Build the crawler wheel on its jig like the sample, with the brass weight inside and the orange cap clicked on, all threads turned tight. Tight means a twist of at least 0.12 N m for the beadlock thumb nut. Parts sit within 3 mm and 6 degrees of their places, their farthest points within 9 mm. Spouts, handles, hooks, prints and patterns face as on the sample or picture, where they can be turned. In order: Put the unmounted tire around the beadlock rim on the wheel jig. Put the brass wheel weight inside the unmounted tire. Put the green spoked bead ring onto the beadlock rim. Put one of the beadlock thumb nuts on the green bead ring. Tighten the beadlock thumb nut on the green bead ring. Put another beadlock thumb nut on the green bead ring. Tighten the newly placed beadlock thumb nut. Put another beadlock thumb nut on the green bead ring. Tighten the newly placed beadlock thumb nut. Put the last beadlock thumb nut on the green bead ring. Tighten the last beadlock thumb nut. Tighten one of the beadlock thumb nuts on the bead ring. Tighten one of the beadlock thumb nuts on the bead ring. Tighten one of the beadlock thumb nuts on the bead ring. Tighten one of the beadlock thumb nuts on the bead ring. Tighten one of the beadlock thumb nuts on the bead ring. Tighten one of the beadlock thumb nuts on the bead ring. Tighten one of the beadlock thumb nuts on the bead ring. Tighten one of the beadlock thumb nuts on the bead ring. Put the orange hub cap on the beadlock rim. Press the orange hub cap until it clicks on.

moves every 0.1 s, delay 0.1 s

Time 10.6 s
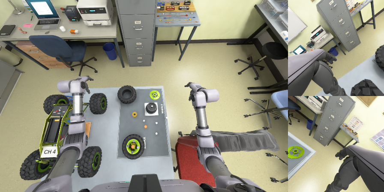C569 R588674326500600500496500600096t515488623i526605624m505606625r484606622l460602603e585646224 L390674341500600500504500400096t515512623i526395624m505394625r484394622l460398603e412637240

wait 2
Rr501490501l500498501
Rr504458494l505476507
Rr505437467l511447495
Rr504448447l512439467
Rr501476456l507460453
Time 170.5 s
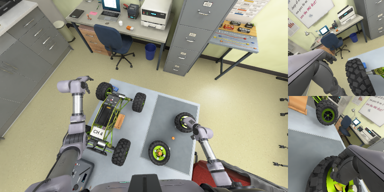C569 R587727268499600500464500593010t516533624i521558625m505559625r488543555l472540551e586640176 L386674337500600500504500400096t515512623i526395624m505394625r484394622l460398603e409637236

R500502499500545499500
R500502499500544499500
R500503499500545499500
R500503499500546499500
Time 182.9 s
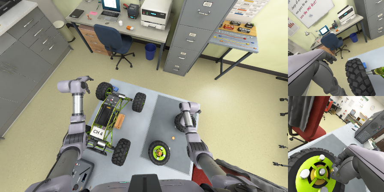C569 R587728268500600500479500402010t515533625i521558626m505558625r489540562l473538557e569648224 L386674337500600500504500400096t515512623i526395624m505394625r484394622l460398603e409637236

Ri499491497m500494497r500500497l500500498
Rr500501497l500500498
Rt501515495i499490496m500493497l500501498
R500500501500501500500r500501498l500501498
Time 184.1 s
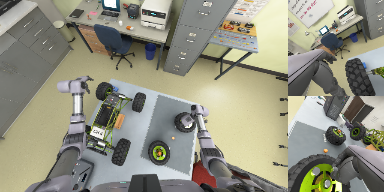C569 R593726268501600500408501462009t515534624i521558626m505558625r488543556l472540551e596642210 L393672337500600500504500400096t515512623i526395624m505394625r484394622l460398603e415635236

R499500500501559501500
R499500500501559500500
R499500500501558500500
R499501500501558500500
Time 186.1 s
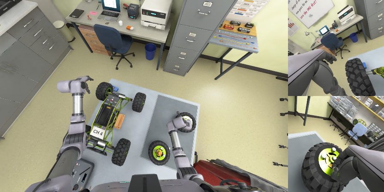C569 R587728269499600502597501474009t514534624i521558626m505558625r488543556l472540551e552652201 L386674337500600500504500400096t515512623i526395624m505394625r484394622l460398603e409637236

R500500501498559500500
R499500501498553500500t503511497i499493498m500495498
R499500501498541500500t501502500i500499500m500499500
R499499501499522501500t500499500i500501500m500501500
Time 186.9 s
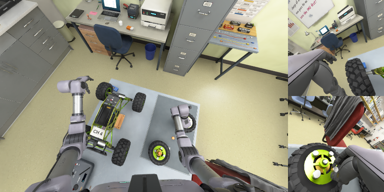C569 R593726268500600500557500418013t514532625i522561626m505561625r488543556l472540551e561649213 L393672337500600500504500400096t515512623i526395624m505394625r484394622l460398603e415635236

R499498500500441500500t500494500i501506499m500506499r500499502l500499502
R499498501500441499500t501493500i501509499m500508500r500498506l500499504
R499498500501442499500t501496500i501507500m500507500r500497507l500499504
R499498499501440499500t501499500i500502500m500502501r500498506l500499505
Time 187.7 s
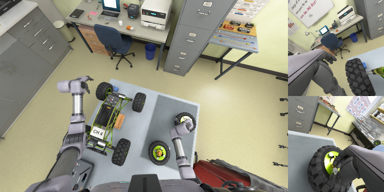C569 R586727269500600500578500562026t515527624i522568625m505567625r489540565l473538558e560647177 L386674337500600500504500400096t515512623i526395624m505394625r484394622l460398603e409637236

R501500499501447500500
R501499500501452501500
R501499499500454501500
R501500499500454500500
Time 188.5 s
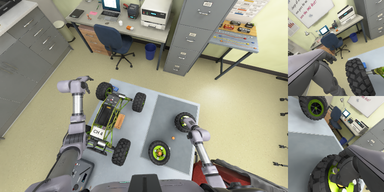C569 R587727268501600500454501589025t515527624i522567625m505567625r489540566l473537560e592638180 L386674337500600500504500400096t515512623i526395624m505394625r484394622l460398603e409637236

R500499500499443502500
R500498501500440502500
R500499501500440501500
R500500500499440501500
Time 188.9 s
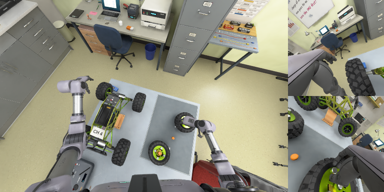C569 R593725268501600501404500529025t515527624i522567625m505567625r489540566l473537560e603638197 L393672337500600500504500400096t515512623i526395624m505394625r484394622l460398603e415635236

R500501500498440500500
R500501501498440500500
R500501501498441500500t500501500
R500501501498440500500t500503500i500496500m500496500
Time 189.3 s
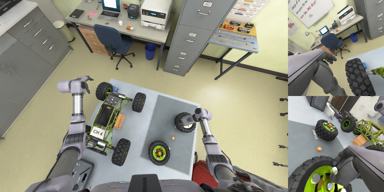C569 R587727268500600502414501448023t515529624i522567625m505566625r489540566l473537560e584645217 L386674337500600500504500400096t515512623i526395624m505394625r484394622l460398603e409637236

R500501500498442499500t500503500m500496501
R499500500498451499500t500504500i500495500
R499500500499467499500t500504500i500495500m500495500
R500500500499482499500t500504500i500495500m500495500
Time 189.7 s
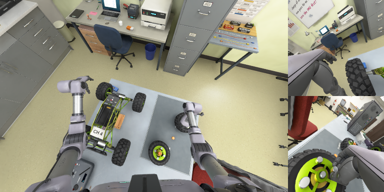C569 R587728269499600501470501405016t515532624i522563625m505562626r489540566l473537560e570648224 L386674337500600500504500400096t515512623i526395624m505394625r484394622l460398603e409637236

Rt500504500i500500499m500494500
Rt500504499i500498499m500499499
Rt501511496i500495498m500497497r500500498l500500498
Rt501512496i499493499m500496497r500500497
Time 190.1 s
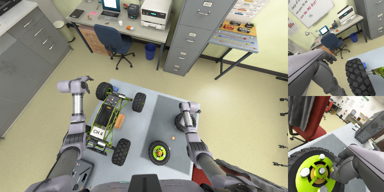C569 R587728269500600500480500402012t515533624i522562625m505559625r489540565l473537559e569648224 L386674337500600500504500400096t515512623i526395624m505394625r484394622l460398603e409637236

Rt501512496i499493498m500495498l500500497
Rr500500497
R501500499r500500497l500500498
Rl500500498
Rr500500497l500500498
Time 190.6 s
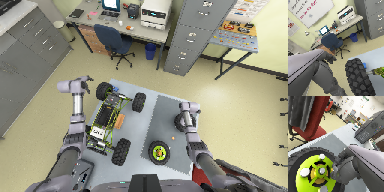C569 R587728269500600500480500402011t515534624i522561625m505559625r489540561l473537556e569648224 L386674337500600500504500400096t515512623i526395624m505394625r484394622l460398603e409637236

hold
Rr500501497l500501498
R501499499500503500500t502516495i499492498m500494497l500501498
R501499499500511500500t503519493i499490497m500492496l500501498
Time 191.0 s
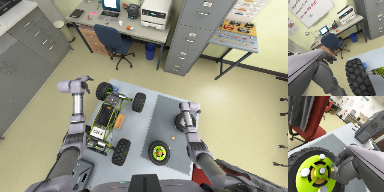C569 R587728269500600500479500402011t515534624i522561625m505559625r488541558l473538554e569648224 L386674337500600500504500400096t515512623i526395624m505394625r484394622l460398603e409637236

R501500498500523500500t503522492i499489497m500491496r500501499l500501498
R501500498500540500500t504525490i499488495m500490495
R500500498500553500500r500501499l500501499
R500500498500559501500i499488496m500491496r500501499l500501499
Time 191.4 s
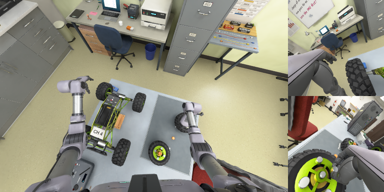C569 R587728269501600501443501418010t514534624i522560625m505558624r488542556l473539552e579646221 L386674337500600500504500400096t515512623i526395624m505394625r484394622l460398603e409637236

R500500498500560501500
R500500498500561501500
R499500498500559501500
R498500498501560501500
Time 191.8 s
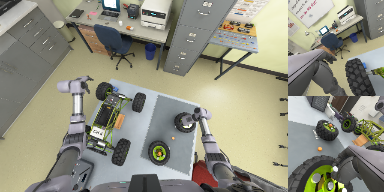C569 R593726268501600500401501488010t514534624i522560625m505558625r488543556l472540551e599640204 L393672337500600500504500400096t515512623i526395624m505394625r484394622l460398603e415635236

R498500498501560501500
R498500498501560501500
R498500499501558501500
R497501499501555501500
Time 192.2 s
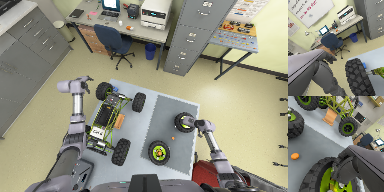C569 R593726268501600499424501565010t514535624i522560626m505558625r488543556l472540551e601636184 L393672337500600500504500400096t515512623i526395624m505394625r484394622l460398603e415635236

R497501499501552500500
R498500500501548500500
R498500500501545500500t505524491i499487495
R497500501501541499500
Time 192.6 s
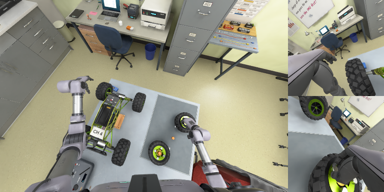C569 R593726268499600499484501599010t514535624i522561626m505558625r488543556l472540551e586639174 L393672337500600500504500400096t515512623i526395624m505394625r484394622l460398603e415635236

R497500501501534499500
R497500501501524499500
R498500501501513500500
hold
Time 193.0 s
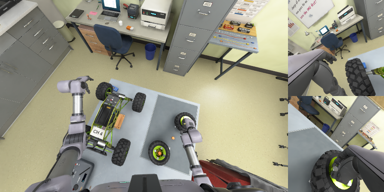C569 R593726268500600500526500597010t515535624i522561625m505558625r488543556l472540551e577642172 L393672337500600500504500400096t515512623i526395624m505394625r484394622l460398603e415635236

hold
R498500501500508500500
R498500501500517500500
R498500501500524500500
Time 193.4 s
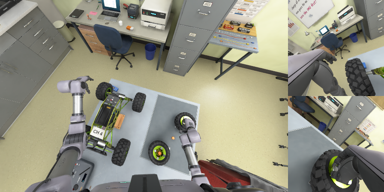C569 R593726268500600500534500594009t515535624i522561625m505558625r488543556l472540551e574642173 L393672337500600500504500400096t515512623i526395624m505394625r484394622l460398603e415635236

R498500501500527500500
R499500501500526500500
R499500501500523500500
R499500501500514500500
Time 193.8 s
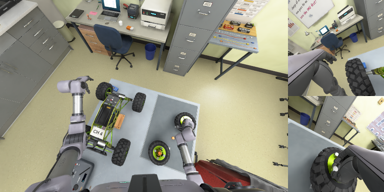C569 R593726268500600500564500577009t515535624i522561625m505558625r488543556l472540551e568644175 L393672337500600500504500400096t515512623i526395624m505394625r484394622l460398603e415635236

R499500501500506500500
hold
Rt506523490
R499500501500501500500
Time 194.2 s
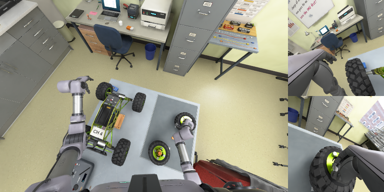C569 R593726268500600500571500571009t514535624i522561625m505558625r488543556l472540551e567645176 L393672337500600500504500400096t515512623i526395624m505394625r484394622l460398603e415635236

R499500501500508500500
R499500501500517500500
R499500501500524500500
R499500501500527500500
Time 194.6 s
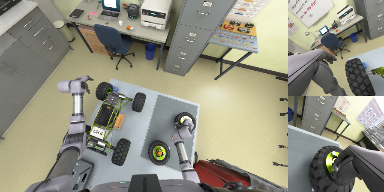C569 R593726268500600500580500559010t515535624i522561625m505558625r488543556l472540551e564646179 L393672337500600500504500400096t515512623i526395624m505394625r484394622l460398603e415635236

R500500501500526500500
R500500501500523500500
R500500500500514500500
hold
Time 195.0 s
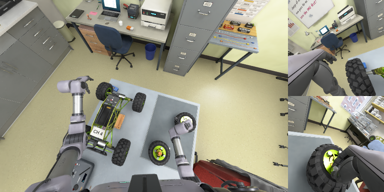C569 R586728269500600501595500530009t514535624i522560625m505559625r488543556l472540551e554649186 L386674337500600500504500400096t515512623i526395624m505394625r484394622l460398603e409637236

hold
R500500500499494500500t505518494i499491497m500492497
R501500500500488500500t502506498i500497499m500497499
R501500500500490500500t500499500i500501500m500501500
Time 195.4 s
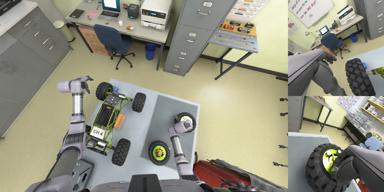C569 R586728269500600500594500533010t514535624i522560625m505559625r488543556l472540551e555649184 L386674337500600500504500400096t515512623i526395624m505394625r484394622l460398603e409637236

hold
Ri500501500m500501500
R500500500t500500499i500501500m500501500
Rt500498500i500503500m500503500
Ri500504500m500504500
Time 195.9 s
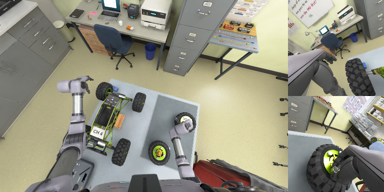C569 R587728269500600500592500539015t514531624i522562625m505562625r488543556l472540551e555649184 L386674337500600500504500400096t515512623i526395624m505394625r484394622l460398603e409637236

R500499500t501499500i500502500m500502500
R500496500500498500500t501497500i500503500m500504500r500499503l500499502
R500492501500496500500t501497500m500504500r500499505l501498505
R502488503500494500500m500503500r500499506l501498507
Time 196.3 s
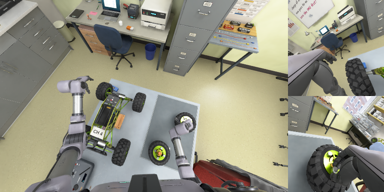C569 R587726269500600500591500542022t514529624i522566625m505566625r488542558l473539553e555649183 L386674337500600500504500400096t515512623i526395624m505394625r484394622l460398603e409637236

R504486508500493500500t500498500r500499506
R507490516500492500500r500499505l500500504
R510496525500491500500r500499504
R511500528500490500500
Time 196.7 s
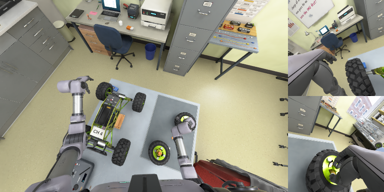C569 R589723275500600500586500551025t514527624i522567625m505567625r489541565l473538559e559649185 L386674337500600500504500400096t515512623i526395624m505394625r484394622l460398603e409637236

R511502526500490500500
R507507516500492500500
R504511508500493500500i500499500m500498500
R501512501500495500500t501503501i500495500m500495500
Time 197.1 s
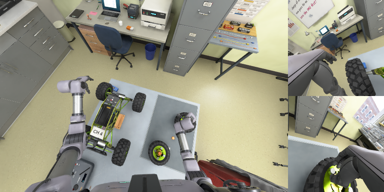C569 R592725282500600500579500561025t514527624i522566625m505567625r489540566l473538559e563650190 L386674337500600500504500400096t515512623i526395624m505394625r484394622l460398603e409637236

R500510500500496500500m500495500
Rt500504500i500495500m500495500
Rt500505500i500495500m500495500
R500500500t500505500i500495500m500495500
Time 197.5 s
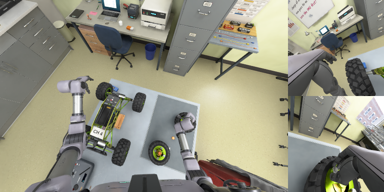C569 R592728282500600500577500564015t515531624i522561625m505561625r489540566l473538559e563650191 L386674337500600500504500400096t515512623i526395624m505394625r484394622l460398603e409637236

Rt500502500i499495500m500495500
R500500500500501500500i500498499m500499499
R500500500500510500500t501511497i500495498m500496498r500500499l500500499
R500501500500522500500t502521492i499491496m500492495r500500497l500500497
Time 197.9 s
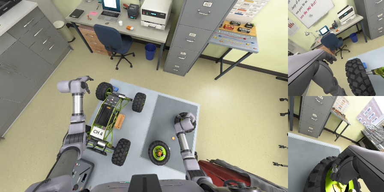C569 R592728282500600500580500561012t515531625i522559626m505558625r489540566l473538559e562650192 L386674337500600500504500400096t515512623i526395624m505394625r484394622l460398603e409637236

R500501500500532500500t503527490i499487495m500489495
R500500501500537500500t504525490r500500497
R501500501500536500500m500489495r500500497l500500498
R501500501500529500500t507525491l500500498
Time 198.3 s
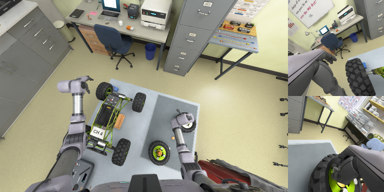C569 R592728283500600501598500518010t511533624i521558625m505558625r489540562l473538556e557652201 L386674337500600500504500400096t515512623i526395624m505394625r484394622l460398603e409637236

R501500500499518500500t509525490r500500497l500500498
Rr500501497l500501498
R500500500
Rt511526490r500501497l500501498
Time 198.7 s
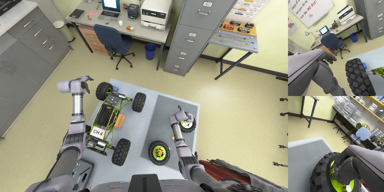C569 R592728283500600500600500502010t510533624i521557625m505558625r488541558l473539553e556652206 L386674337500600500504500400096t515512623i526395624m505394625r484394622l460398603e409637236

hold
hold
R500500501t511526490r500501499l500501499
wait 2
R500500501501493500500t505514496i499494498m500494497
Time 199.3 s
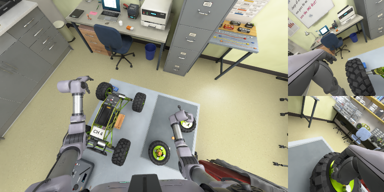C569 R592728283500600500600500502010t513533624i521558625m505558625r488542556l472540551e556652206 L386674337500600500504500400096t515512623i526395624m505394625r484394622l460398603e409637236

R500500501501486500500t498500500i500501500m500499500r500499500l500499500
R500500500500488500500t496499500m500501500
Rt497499500i500501500
R500500500500499500500i500501500m500501500
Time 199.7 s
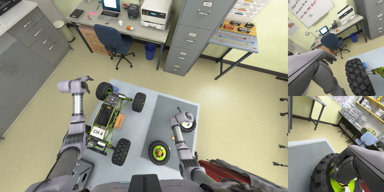C569 R592728283500600500599500516013t513531625i522559625m505560625r488542556l473539551e557652203 L386674337500600500504500400096t515512623i526395624m505394625r484394622l460398603e409637236

Rt499499499i500501500m500501500
Rt499496499i500504500m500504500
Rt499496499m500504499
Rt500498500r500500501l500500501
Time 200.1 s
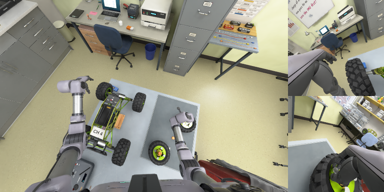C569 R592728283500600500599500517018t512529624i522561625m505562625r488542556l473539551e557652202 L386674337500600500504500400096t515512623i526395624m505394625r484394622l460398603e409637236

Rt501501500m500501500r500499505l500499504
R500500500500498500500t502502500i500501500r500500507l500499505
R500500499500497500500t503502500i500499500r500499509l500499507
R500500499500497500500t502505500i500496500m500496500
